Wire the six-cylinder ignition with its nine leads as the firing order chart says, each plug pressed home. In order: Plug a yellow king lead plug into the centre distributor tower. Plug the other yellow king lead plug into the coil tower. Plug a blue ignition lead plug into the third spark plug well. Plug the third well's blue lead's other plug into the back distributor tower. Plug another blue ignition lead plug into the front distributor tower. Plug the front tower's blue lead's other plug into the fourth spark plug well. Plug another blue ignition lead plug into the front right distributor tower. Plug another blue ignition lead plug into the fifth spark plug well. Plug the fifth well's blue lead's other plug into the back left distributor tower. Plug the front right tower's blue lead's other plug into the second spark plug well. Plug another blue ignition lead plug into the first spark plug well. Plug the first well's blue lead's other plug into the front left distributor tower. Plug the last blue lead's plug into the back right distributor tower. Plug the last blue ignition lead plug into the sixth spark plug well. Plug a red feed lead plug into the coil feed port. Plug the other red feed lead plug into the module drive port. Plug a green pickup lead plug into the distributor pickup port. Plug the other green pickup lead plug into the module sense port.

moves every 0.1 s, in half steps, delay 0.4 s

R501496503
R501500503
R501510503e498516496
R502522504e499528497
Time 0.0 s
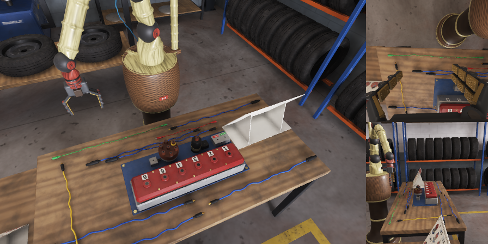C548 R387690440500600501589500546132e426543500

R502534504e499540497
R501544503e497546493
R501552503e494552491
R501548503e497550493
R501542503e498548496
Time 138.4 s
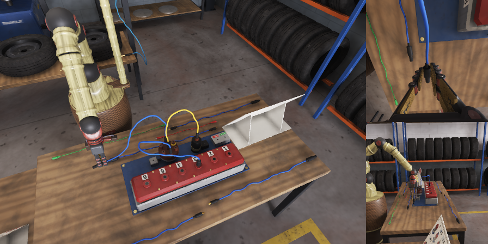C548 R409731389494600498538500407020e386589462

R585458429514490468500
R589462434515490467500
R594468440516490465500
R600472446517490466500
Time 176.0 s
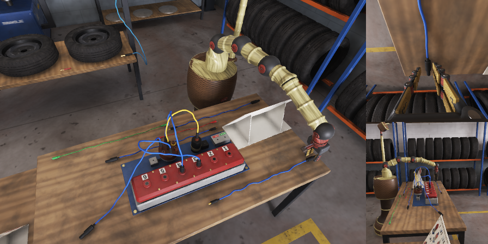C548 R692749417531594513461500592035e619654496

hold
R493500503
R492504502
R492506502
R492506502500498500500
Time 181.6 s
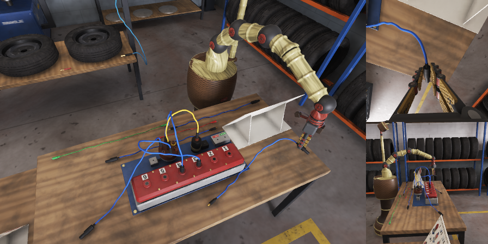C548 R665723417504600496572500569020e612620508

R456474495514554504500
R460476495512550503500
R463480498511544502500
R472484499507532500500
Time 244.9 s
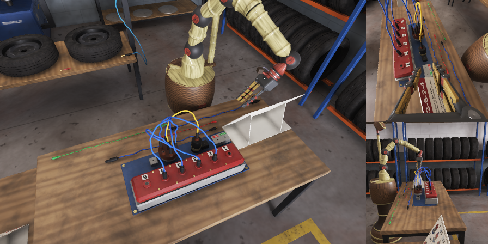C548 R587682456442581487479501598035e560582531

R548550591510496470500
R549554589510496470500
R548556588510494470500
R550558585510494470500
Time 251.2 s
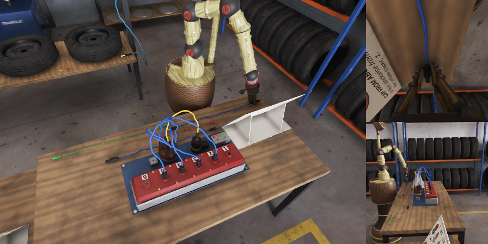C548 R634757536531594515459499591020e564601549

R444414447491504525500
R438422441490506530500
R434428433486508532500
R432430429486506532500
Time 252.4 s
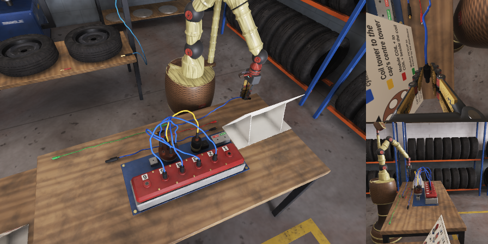C548 R605719507492600498466499594020e550575551

R437440416489506528500
R441442414490506527500
R444444411491508525500
R448448407491510525500
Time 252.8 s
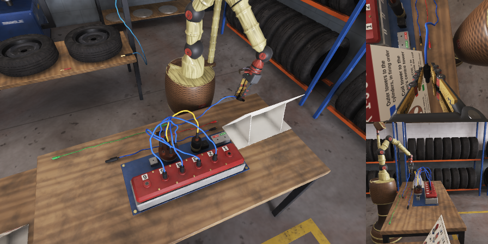C548 R592706491472596491468499595020e548574549

R454452401492512523500
R461460398494512524500
R472474393493510526500
R483488391492508531500
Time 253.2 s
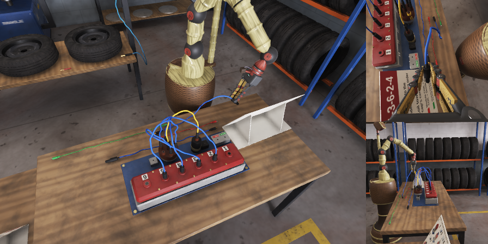C548 R580695474455588488472499596020e549574544

R495508390492504535500
R504522391490500537500
R513538396489496538500
R518546402489494538500
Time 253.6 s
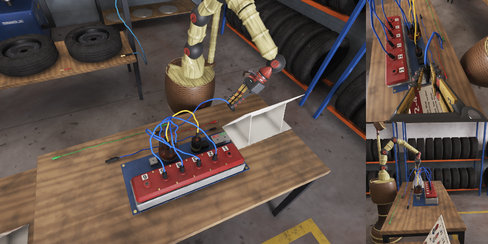C548 R573688453440580489481499598020e555579531

R517556408490492537500
R513562413492492535500
R500564426492494531500
R489562443492494523500
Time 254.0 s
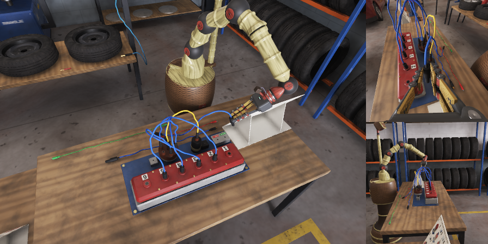C548 R574692431423562487483499599020e570596511

R481550464496494514500
R480534482498496506500
R486516496
R493504500
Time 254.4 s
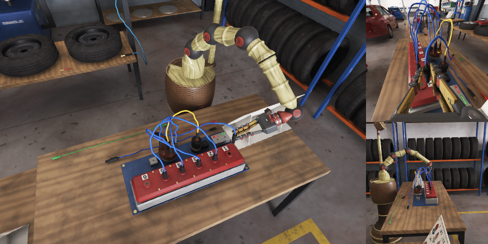C548 R577705413411541482480499598020e582620496

hold
hold
hold
hold
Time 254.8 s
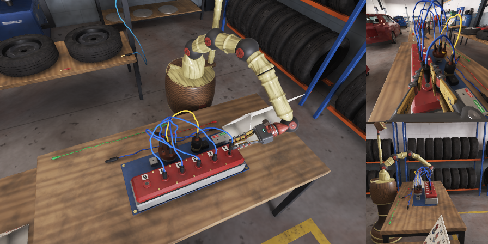C548 R574713408408535480478500598020e583629491

R497500501
R497504501
R500508500
R500508500
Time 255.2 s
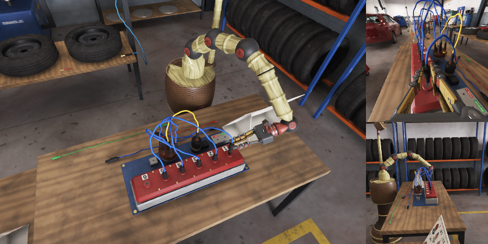C548 R574713408409535479478500598020e583629491

R500508500
R497508501
R497508501
R496508502
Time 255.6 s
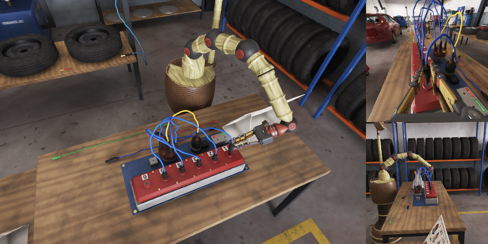C548 R574715407409535479478500598020e584630491

R497508501
R497508501
R497508501
R497512501
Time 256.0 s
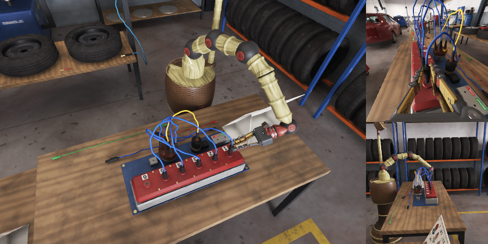C548 R574717407409535479478500598020e584632490

R497510501
R497508501
R497510501
R496512499
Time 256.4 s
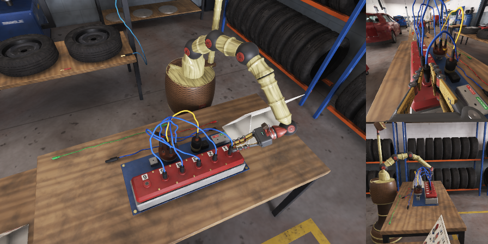C548 R574719407408535480478500598020e585634490

R496512499
R497512501
R496514499
R496518499
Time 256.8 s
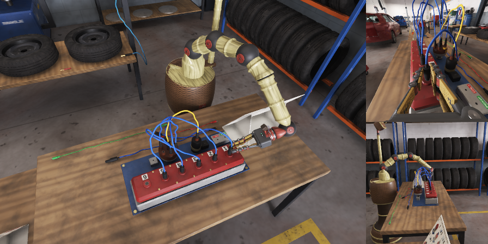C548 R574722408408534480478500598020e585635489

R496522499
R496522499
R496518499
R496518499
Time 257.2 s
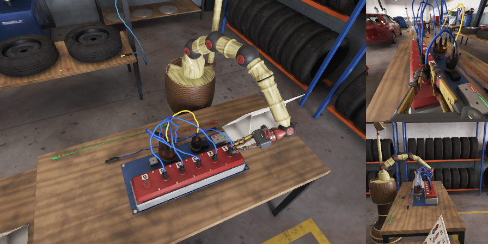C548 R575723408408534480478500598020e585637489

R496522499
R496526499
R496532499
R498498499501500498500
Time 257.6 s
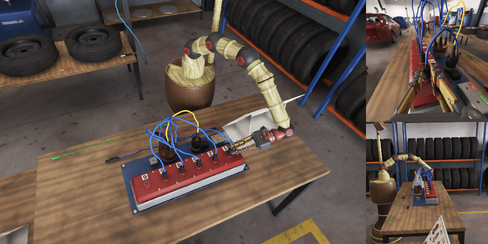C548 R575725408408534480478499598020e586639488

R497498498
R496498499501498496500
hold
hold
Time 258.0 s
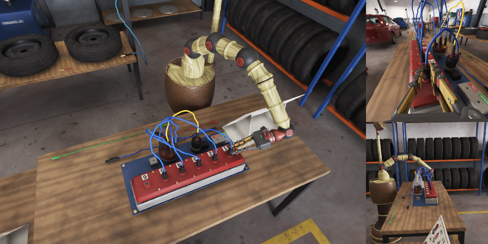C548 R575725408408532480479500598020e586640488

hold
R496496499
R496492499
hold
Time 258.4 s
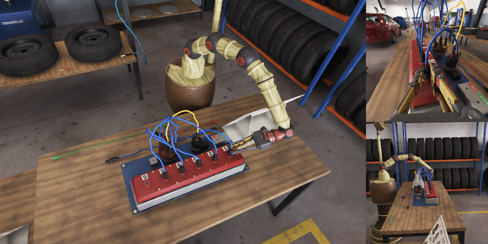C548 R575725407408533480478499598020e586639488

hold
hold
R497496501
R497498501498500499510
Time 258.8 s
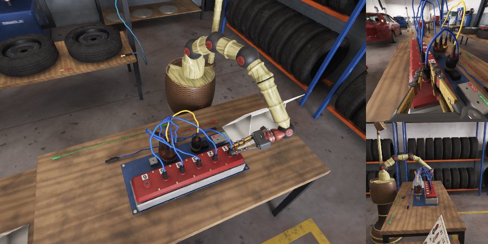C548 R574725407408534480478499598020e586638489

R497500501498500499508
hold
hold
hold
hold
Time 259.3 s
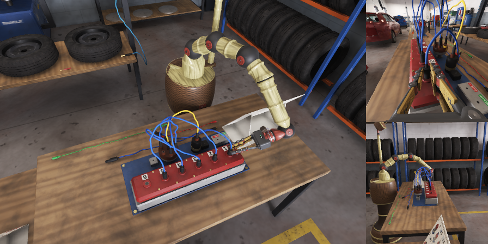C548 R574725407408534480478499598020e585637489

hold
hold
hold
R522492507
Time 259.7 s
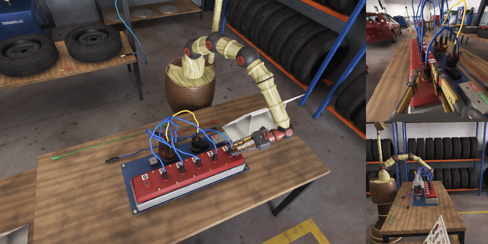C548 R574725407408534480478500598028e585638489

R549484513499502497500
R577468521500504493500
R589456529502510489500
R587438531503516481500
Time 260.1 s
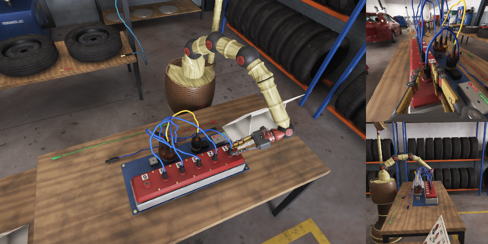C548 R574725407408535479478500598028e585637489

R572426532503524473500
R538414537502536468500
R506418547502546463500
R468426553500556464500
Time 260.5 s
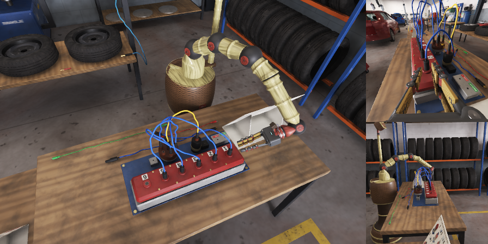C548 R589720411409538483481500598028e591639492

R442434560496562469500
R424448562494564472500
R418454564492564476500
R412460562490564479500
